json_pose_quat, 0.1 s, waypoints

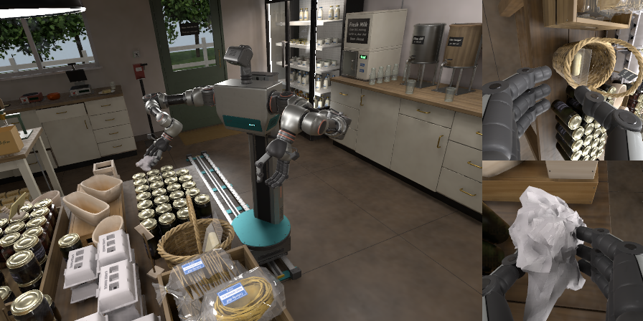R 536 -350 137, 66 -31 -69, -42 -91 0, 53, tips 0 -48 145, 23 23 147, 0 22 147, -23 24 147. L 689 493 317, 53 -21 -82, 66 -51 55, 28, tips 0 24 145, 23 -22 146, 0 -22 146, -23 -22 147. Base. Camera 1441 957 830, -72 -54 -44, -57 82 -8
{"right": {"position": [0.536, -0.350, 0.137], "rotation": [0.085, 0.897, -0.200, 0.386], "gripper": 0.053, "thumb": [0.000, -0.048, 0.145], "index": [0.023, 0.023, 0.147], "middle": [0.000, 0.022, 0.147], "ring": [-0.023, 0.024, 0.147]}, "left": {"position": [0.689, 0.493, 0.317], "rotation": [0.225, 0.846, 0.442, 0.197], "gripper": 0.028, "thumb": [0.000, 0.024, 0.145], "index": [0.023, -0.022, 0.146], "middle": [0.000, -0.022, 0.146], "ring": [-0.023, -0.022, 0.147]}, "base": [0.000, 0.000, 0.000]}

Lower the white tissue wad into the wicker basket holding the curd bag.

{"right": {"position": [0.535, -0.357, 0.153], "rotation": [0.086, 0.895, -0.198, 0.391], "gripper": 0.039, "thumb": [0.000, -0.038, 0.145], "index": [0.023, 0.016, 0.145], "middle": [0.000, 0.019, 0.145], "ring": [-0.023, 0.018, 0.145]}, "left": {"position": [0.680, 0.502, 0.325], "rotation": [0.224, 0.847, 0.442, 0.195], "gripper": 0.029, "thumb": [0.000, 0.024, 0.144], "middle": [0.000, -0.023, 0.146]}}
